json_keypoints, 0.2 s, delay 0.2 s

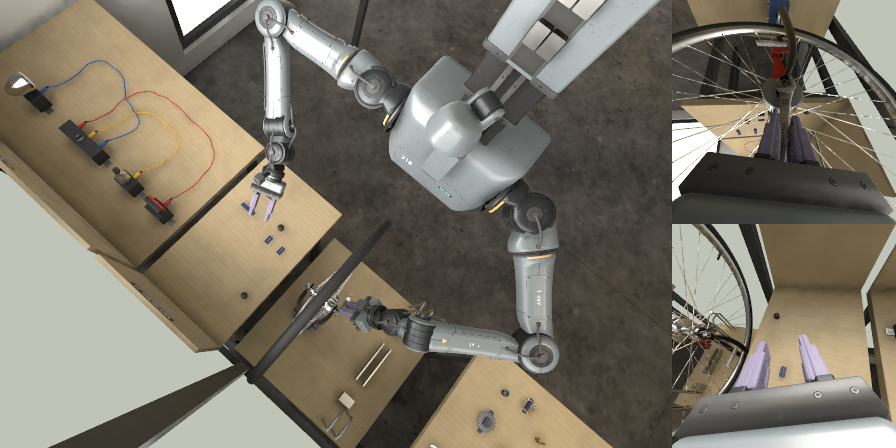R 425 -325 211, 77 28 -58, 34 -94 0, 42. L 461 74 183, 20 -57 -79, 97 1 24, 15. Base. Camera 650 6 1458, -28 -10 -95, -65 75 11
{"right": {"points": [332.2, -357.7, 279.7, 414.0, -295.6, 210.5, 435.0, -353.6, 210.6]}, "left": {"points": [437.5, 143.4, 278.5, 478.3, 74.7, 187.3, 444.3, 74.3, 179.1]}, "base": [0.0, 0.0, 0.000]}

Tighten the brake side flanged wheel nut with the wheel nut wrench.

{"right": {"points": [332.0, -357.9, 279.4, 413.9, -295.9, 210.2, 434.7, -353.9, 210.3]}, "left": {"points": [378.2, 143.3, 253.9, 440.4, 73.9, 177.6, 423.7, 73.8, 166.7]}}
